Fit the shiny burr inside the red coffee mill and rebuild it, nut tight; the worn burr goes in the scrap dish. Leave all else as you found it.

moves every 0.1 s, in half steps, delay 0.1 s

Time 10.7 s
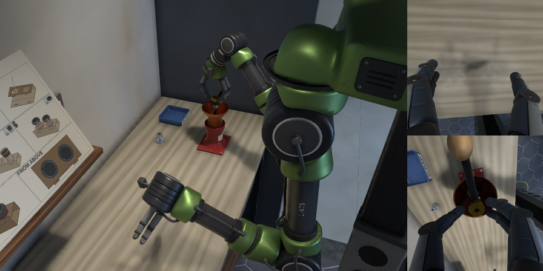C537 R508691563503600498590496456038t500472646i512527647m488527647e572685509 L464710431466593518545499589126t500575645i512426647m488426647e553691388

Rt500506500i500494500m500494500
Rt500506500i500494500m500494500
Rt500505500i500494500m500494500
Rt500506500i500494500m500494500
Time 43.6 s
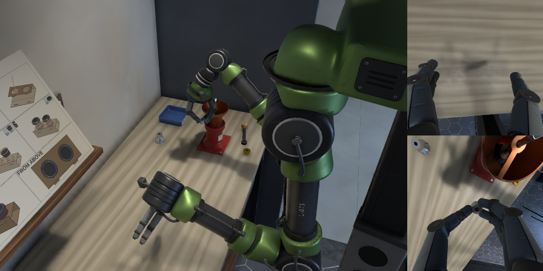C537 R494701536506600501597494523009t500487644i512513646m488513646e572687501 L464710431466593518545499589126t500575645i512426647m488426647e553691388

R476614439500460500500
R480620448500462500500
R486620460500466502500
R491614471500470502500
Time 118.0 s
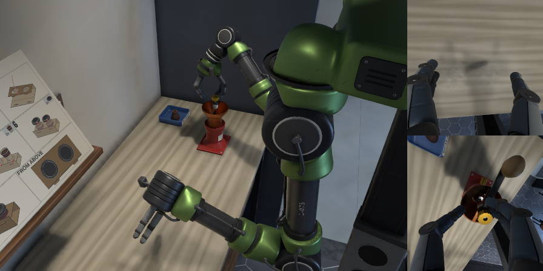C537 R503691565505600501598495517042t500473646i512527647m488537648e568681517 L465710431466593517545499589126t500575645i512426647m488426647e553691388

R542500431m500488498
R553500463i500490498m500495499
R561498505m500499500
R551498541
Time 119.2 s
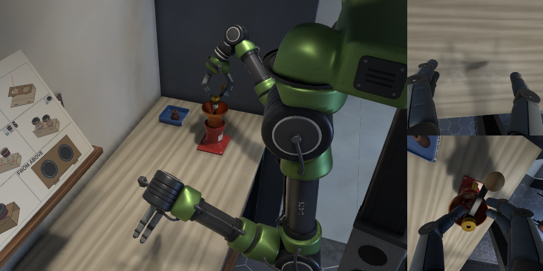C537 R511691572505600500598495517037t500474645i512527646m488527647e571682518 L464710431466593517545499589126t500575645i512426647m488426647e553691388

hold
hold
hold
R500500500
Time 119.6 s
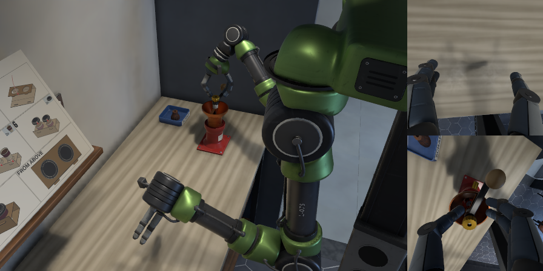C537 R510691571505600501598495517038t500472645i512527646m488527647e571682518 L464710431466593518545499589126t500575645i512426647m488426647e553691388

hold
hold
hold
R478498499
R455498497
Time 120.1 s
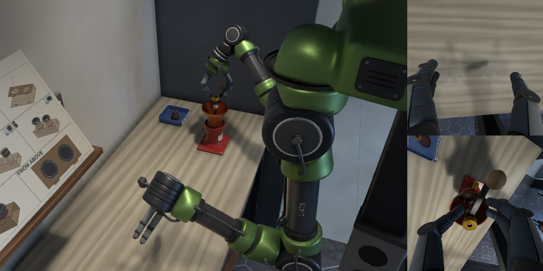C537 R510691571505600501598495517038t500472645i512527646m488527647e571682518 L464710431466593518545499589126t500575645i512426647m488426647e553691388

R449498473
R463498445
R487496419
R512496407
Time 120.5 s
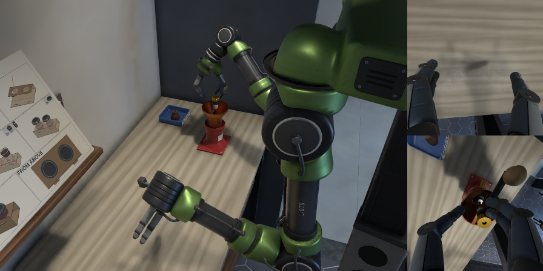C537 R503691568505600501598495517040t500472645i512527646m488531647e567681517 L464710431466593517545499589126t500575645i512426647m488426647e553691388

R533498416m500486498
R549498440i500492499m500488498
R558498483i500489499m500497500
R558500523498502500500i500496500
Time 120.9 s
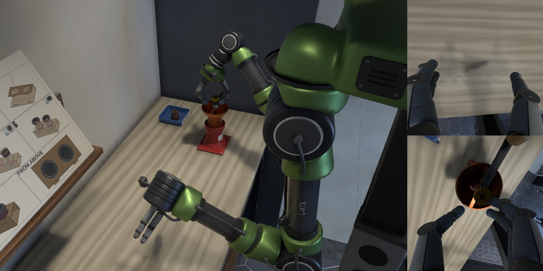C537 R507691555504600501598496518039t500472645i512530647m488526646e572685509 L465710431466593518545499589126t500575645i512426647m488426647e553691388

R541500556i500499500m500502500
R518500574i500501500
R490500577m500501500
R469500576t500506500
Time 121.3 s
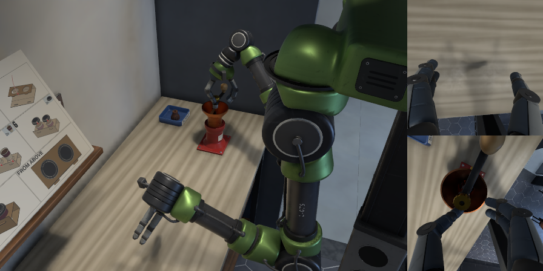C537 R514691561504600500598496518043t500466646i512526647m488527646e574685511 L464710430466593518545499589126t500575645i512426647m488426647e553691388

R456502553t500512499
R445498525
R448496480t500502500
R463496443t500499500
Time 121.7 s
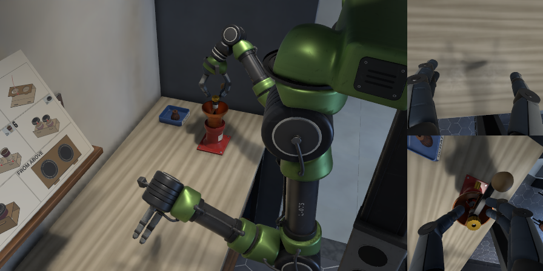C537 R507691572504600500598496517037t500473645i512527647m488527647e569681519 L464710431466593518545499589126t500575645i512426647m488426647e553691388

R487496415
R510498405
R532500418m500487498
R548500442i500492499m500490498
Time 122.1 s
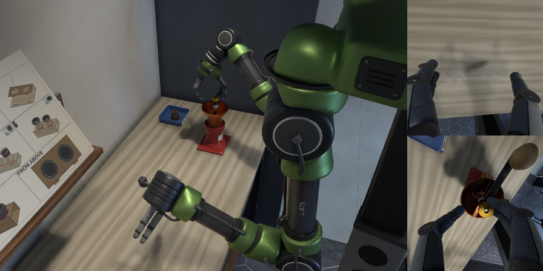C537 R504691562504600501598495517046t500472646i512535648m488534648e569683513 L465710431466593517545499589126t500575645i512426647m488426647e553691388

R558498485i500489498m500497499
R558498523i500496499
R541500556i500499500m500501501
R518500574
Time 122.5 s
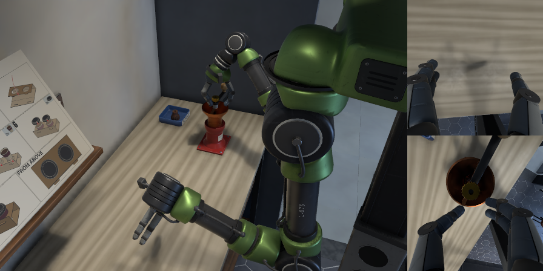C537 R512691556504600501598496517037t500472646i512526646m488526646e575686509 L464710430466593518545499589126t500575645i512426647m488426647e553691388

R489500575
R473500573502500500500t500506499
R473500537502486500500t500512499
R481498495502470500500t500507499
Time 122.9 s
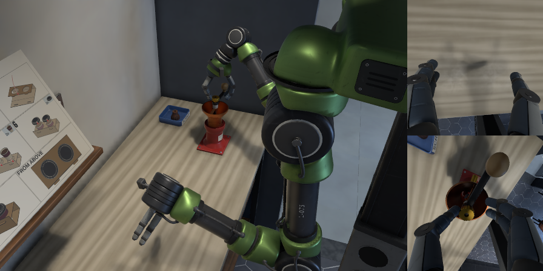C537 R511691567504600500598496518043t500467646i512527647m488527647e572683516 L464710430467593518545499589126t500575645i512426647m488426647e553691388

R486498462502458500500t500502500
R488498451500456500500t500499500
R490498463500468500500
R495498481
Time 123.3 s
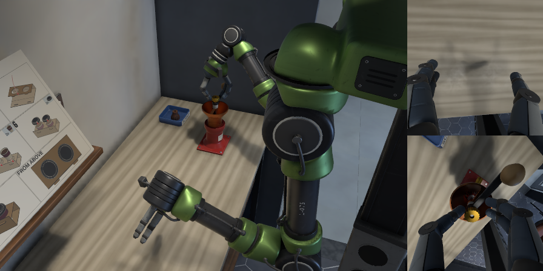C537 R508691565504600502593495538037t500473645i512527647m488527647e570682516 L465710431466593518545499589126t500575645i512426647m488426647e553691388

hold
hold
hold
hold
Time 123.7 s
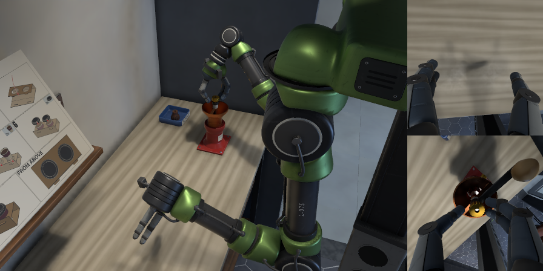C537 R507691563504600502590495544038t500472645i512527647m488527647e569682516 L464710431466593518545499589126t500575645i512426647m488426647e553691388

hold
hold
R504496497
hold
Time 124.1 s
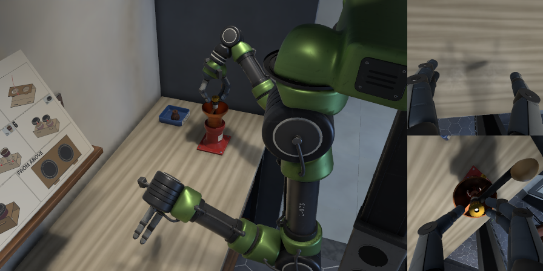C537 R508691563504600502590495544038t500472645i512527647m488527647e569682516 L464710431466593518545499589126t500575645i512426647m488426647e553691388

hold
hold
Rt500504500i500496500m500495500
Rt500505500i500495500m500494500
Rt500505500i500495500m500494500
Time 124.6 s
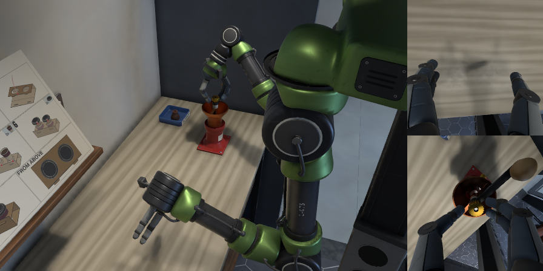C537 R508691563504600502590495544036t500473645i512526647m488526647e569682516 L464710431466593518545499589126t500575645i512426647m488426647e553691388

Rt500505500i500495500m500494500
Rt500505500i500495500m500494500
Rt500505500i500495500m500494500
Rt500505500i500498500m500499499
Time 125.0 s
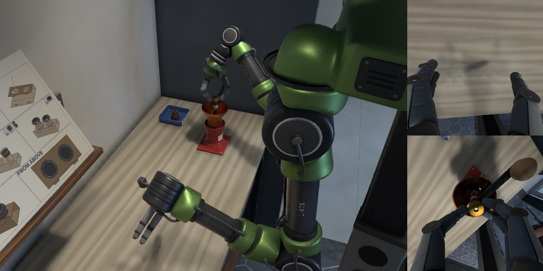C537 R508691563504600502590495544024t500479645i512520647m488519647e569682516 L464710431466593518545499589126t500575645i512426647m488426647e553691388

Rt500514494i500489496m500488495
Rt500528485i500478490m500476489
Rt500537475i500469484m500468483
R502498500500502500500t500535477
R502496500500514502500i500469484m500469484
